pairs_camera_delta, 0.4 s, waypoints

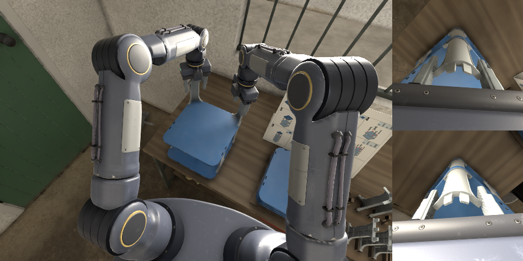R 172 -98 748, 1 54 84, 27 81 -53, 67. L -3 -183 804, 0 54 84, 96 -22 14, 67. Base. Camera 835, 0 -54 -84

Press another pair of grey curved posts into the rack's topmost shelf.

R: position x=+0 y=+2 z=+5 rotation rx=-0.1 ry=+0.1 rz=+0.0 grip=+21 | L: position x=+0 y=+2 z=+4 rotation rx=-0.1 ry=+0.0 rz=-0.1 grip=+20 | base forward=+0 left=+0 turn_left=+0.0
